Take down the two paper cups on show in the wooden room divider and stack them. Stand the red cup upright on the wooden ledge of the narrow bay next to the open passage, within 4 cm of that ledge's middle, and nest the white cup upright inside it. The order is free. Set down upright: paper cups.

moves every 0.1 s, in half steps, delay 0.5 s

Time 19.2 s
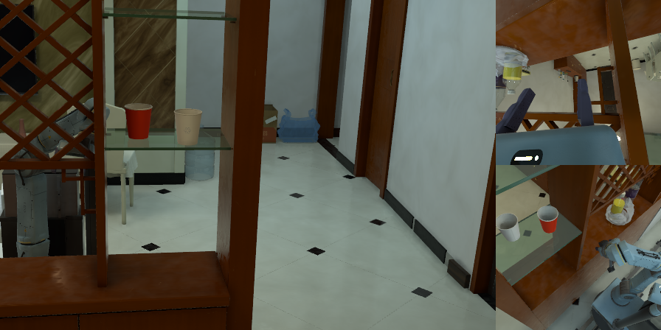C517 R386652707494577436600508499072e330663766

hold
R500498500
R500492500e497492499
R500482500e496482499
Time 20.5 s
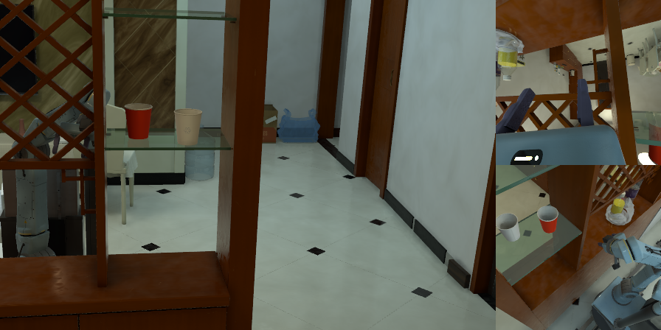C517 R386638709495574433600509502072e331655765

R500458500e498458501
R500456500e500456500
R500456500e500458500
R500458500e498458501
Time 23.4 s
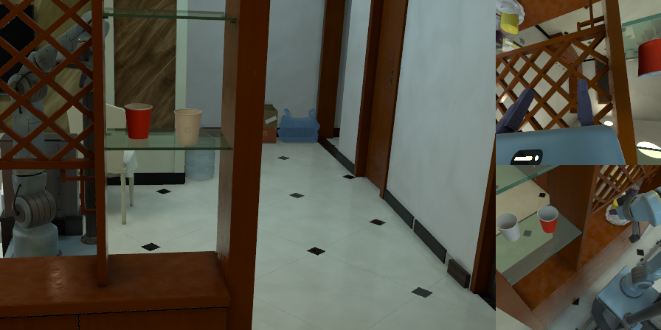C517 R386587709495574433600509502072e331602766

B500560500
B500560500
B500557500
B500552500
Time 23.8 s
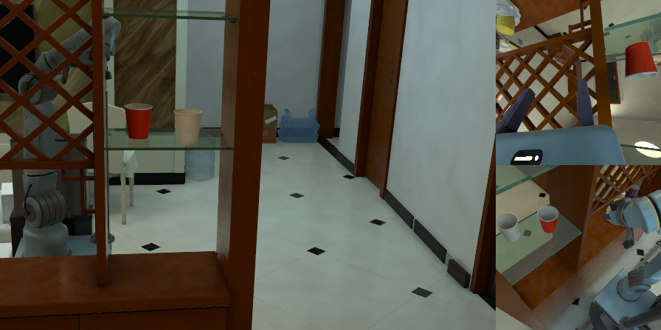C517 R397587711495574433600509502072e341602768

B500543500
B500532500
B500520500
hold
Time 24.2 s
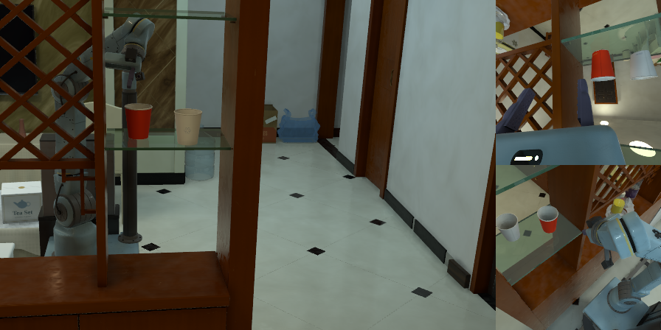C517 R422587715495574433600509502072e366602772

hold
R497500497500500500460 B500500500
R502500479
R507502454
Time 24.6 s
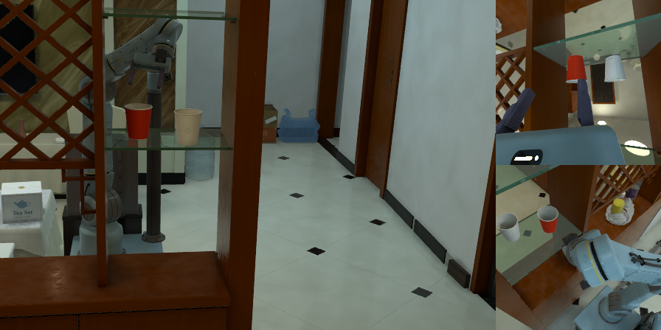C517 R442587719495574433600509502072e386602776

R503502428
R504502413499498498500
R507502408
R504502411
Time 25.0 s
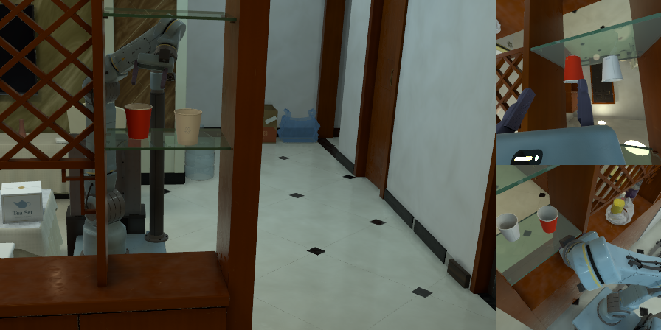C517 R443587719495574433600509502071e387602776

R503500422500498500500
R504500434
R503500449
R501500464
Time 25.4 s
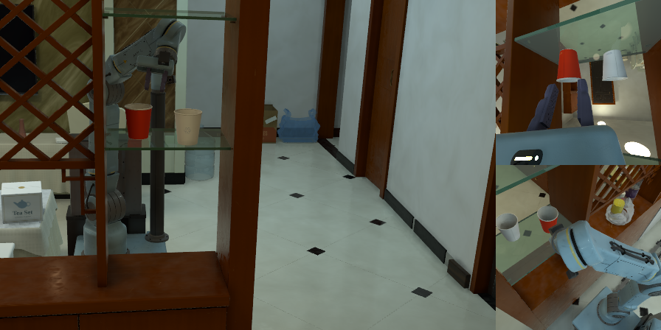C517 R444587705495574433600509503032e393602771

R500500481
hold
hold
hold
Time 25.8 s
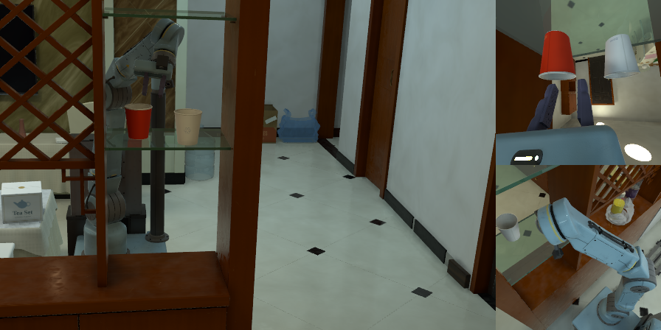C517 R445588688496574433600509504032e400603762

hold
R497512490499500498500
R493524479
R490530474
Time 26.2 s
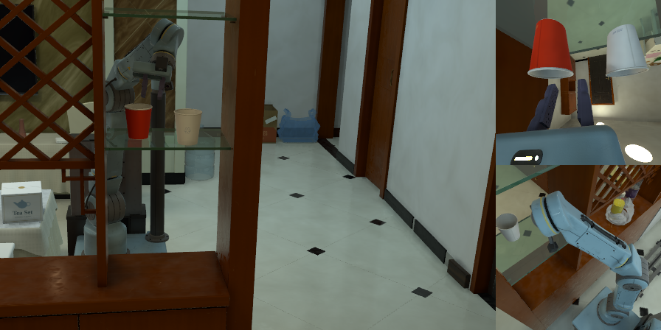C517 R446588683496574433600509504032e402603759

R491528478
R491520484
R491514486
R495508491
hold
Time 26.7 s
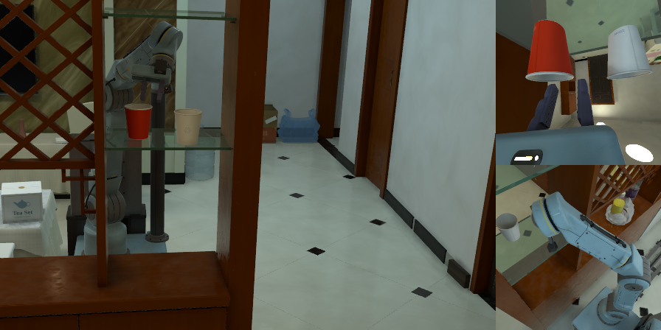C517 R445590681497574432600508504032e401603760

hold
R500500500500498500468
hold
R500500500500500500500
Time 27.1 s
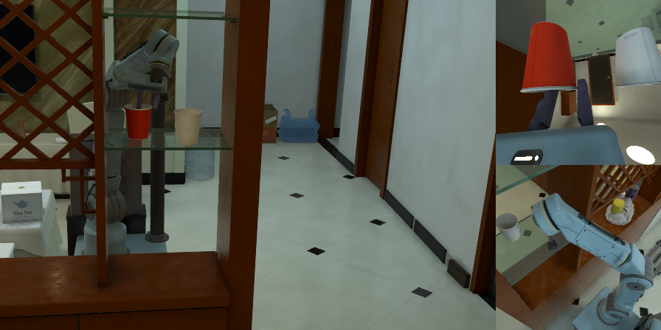C517 R443595677497574432600508504032e399603761

hold
hold
hold
hold
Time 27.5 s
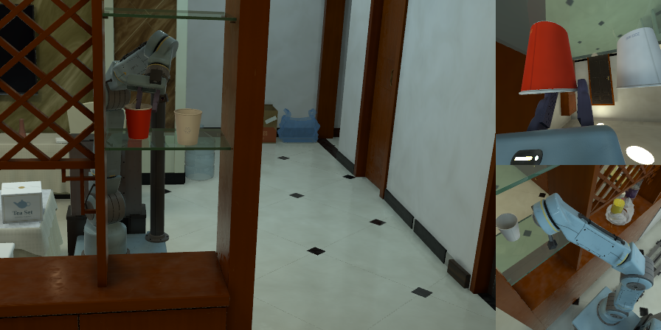C517 R443595676497574432600508505030e399603761

hold
R501500502
R501490502
R499480504
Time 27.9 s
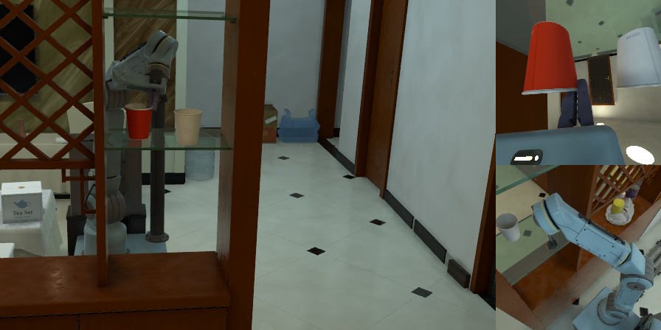C517 R443595676497574432600508505002e399603761

R499476504
R499478504
R499486503
hold
hold
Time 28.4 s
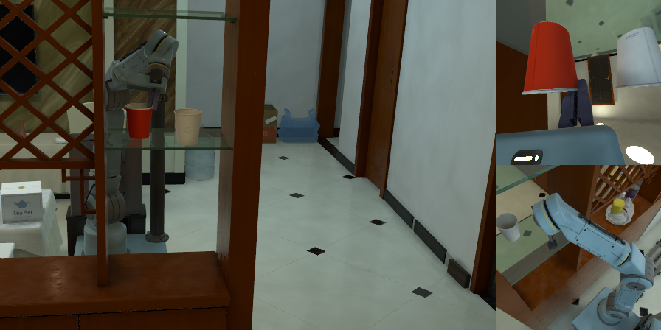C517 R443594677497574432600508505002e399603761

R500500500
R499500504
R498498526498500501500
R496498554
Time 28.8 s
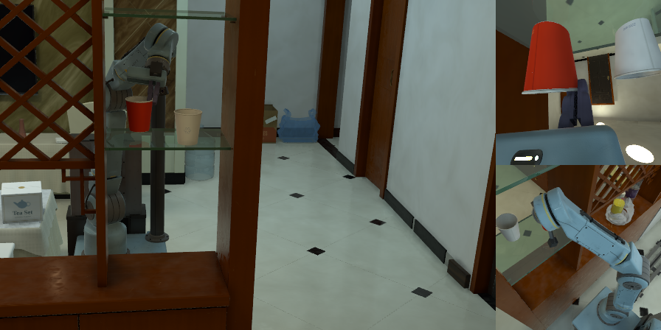C517 R443590678497574432600508505002e401603759

R491498585498500501500
R490500602498502501500
R488506609498502501500
R492514607498502501500
R497536599498502501500
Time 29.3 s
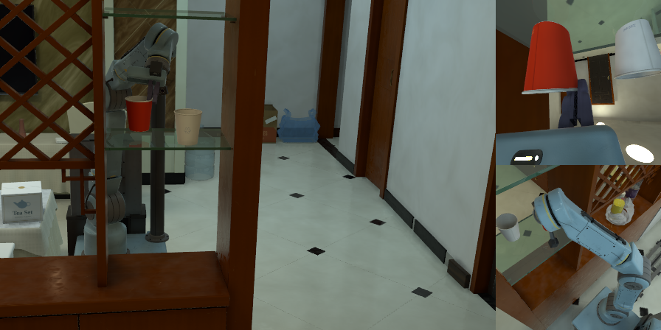C517 R443590679497573432600508505002e400603761

R503560585499502503500
R510584560e451508532
R518598536500500500500
R521606519
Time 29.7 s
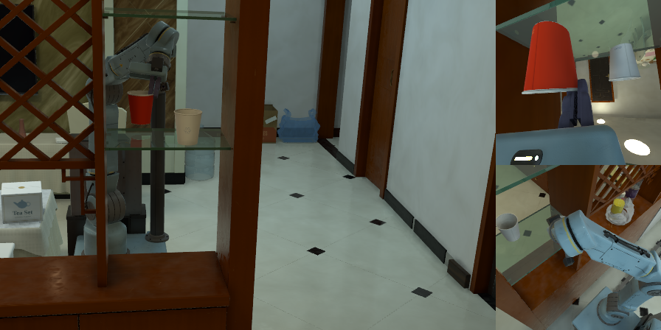C517 R440590700496572430600508504002e389602774

R522608510500502500500
R523608506
R522608504
R521608502
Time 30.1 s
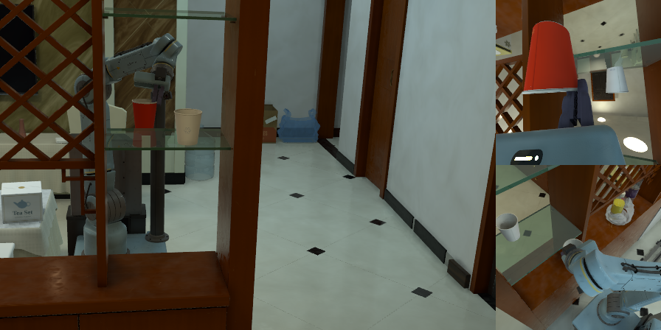C517 R440600717495570429600509502002e377603784

R522608497e514496479
R524606484502500499500
R523602472
R522596456502502499500
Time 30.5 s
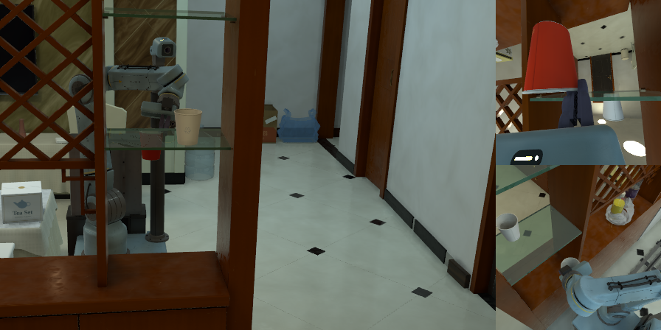C517 R445626721494570429600510501002e374604786

R521586441
R521576426504500499500
R520568416
R518558409504500499500
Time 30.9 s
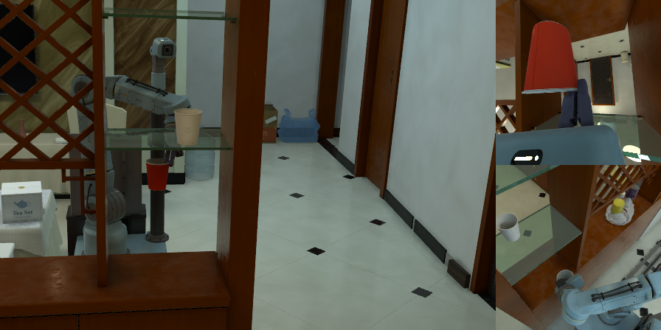C517 R451649719494570429600510501002e377603782

R516550405
R516548405502500499500
R516548409502500499500
R512546423502500499500
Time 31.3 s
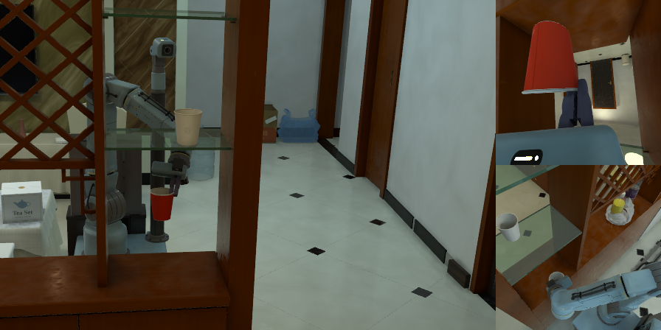C517 R456668707493571430600509500002e390602774

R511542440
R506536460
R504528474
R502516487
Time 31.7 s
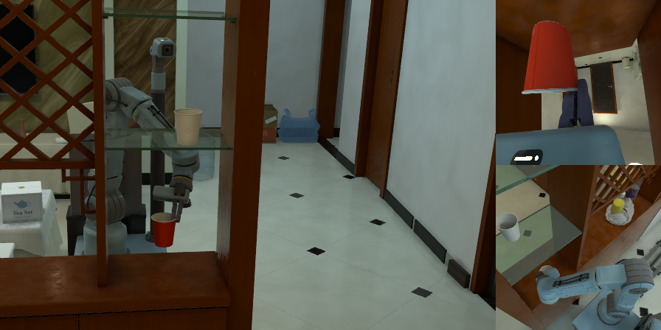C517 R460681687494573432600509500002e404603761

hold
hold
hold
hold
